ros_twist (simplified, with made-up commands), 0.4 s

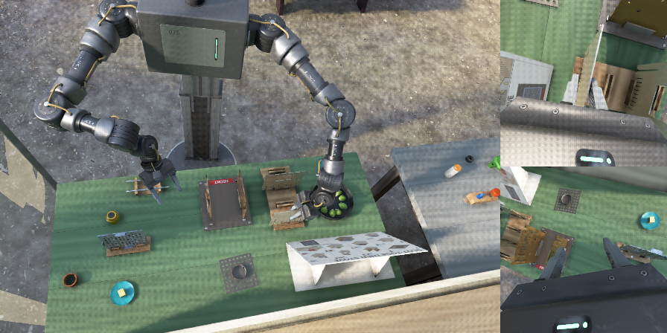R 573 -55 318, 43 38 -82, 66 -75 0, 70. L 549 435 126, 8 -41 -91, -98 -20 0, 20. Base. Camera 1062 110 1460, -48 9 -87, -1 99 11

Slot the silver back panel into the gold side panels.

right_twist: {linear: {x: 0.000, y: 0.000, z: 0.000}, angular: {x: 0.00, y: 0.00, z: 0.00}}
right_gripper: {position: 0.070}
left_twist: {linear: {x: 0.000, y: -0.002, z: 0.016}, angular: {x: 0.00, y: 0.00, z: 0.00}}
left_gripper: {position: 0.000}
cmd_vel: {linear: {x: 0.000, y: 0.000}, angular: {z: 0.000}}
